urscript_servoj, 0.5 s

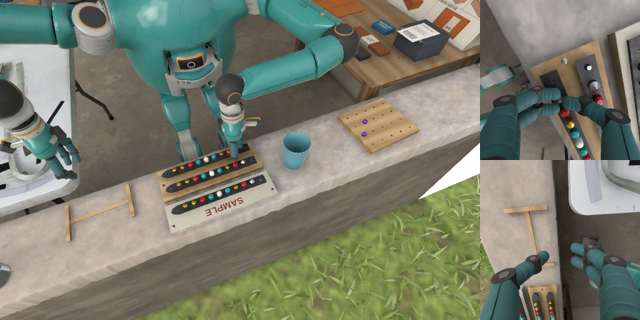R joints 90 118 -62 126 107 -78 -146, 380 -397 123, -1 1 -100, -100 0 1, 33, tips 0 -25 145, 12 24 146, -12 24 147. L joints 109 46 -76 113 -96 87 67, 427 32 27, 0 0 -100, 91 -42 0, 1, tips 0 11 128, 12 -7 129, -12 -7 129. Torso joints 330. Base. Camera 901 -101 679, -55 16 -82, 36 93 -5
servoj([1.5748, 2.0521, -1.0767, 2.2004, 1.8643, -1.3568, -2.5504]) # right
rq_move(189) # right
set_thumb([0.000, -0.025, 0.145]) # right
set_index([0.012, 0.024, 0.146]) # right
set_middle([-0.012, 0.024, 0.147]) # right
servoj([1.8975, 0.7996, -1.3272, 1.9773, -1.6747, 1.5182, 1.1690]) # left
rq_move(252) # left
set_thumb([0.000, 0.011, 0.128]) # left
set_index([0.012, -0.007, 0.129]) # left
set_middle([-0.012, -0.007, 0.129]) # left
set_torso([0.330])
set_base([0.000, 0.000, 0.0000])

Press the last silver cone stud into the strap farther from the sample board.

servoj([1.5760, 2.0535, -1.0756, 2.2013, 1.8654, -1.3577, -2.5502]) # right
set_thumb([0.000, -0.026, 0.145]) # right
servoj([1.8994, 0.7992, -1.3259, 1.9770, -1.6682, 1.5225, 1.1691]) # left
rq_move(229) # left
set_thumb([0.000, 0.016, 0.130]) # left
set_index([0.012, -0.015, 0.131]) # left
set_middle([-0.012, -0.015, 0.131]) # left
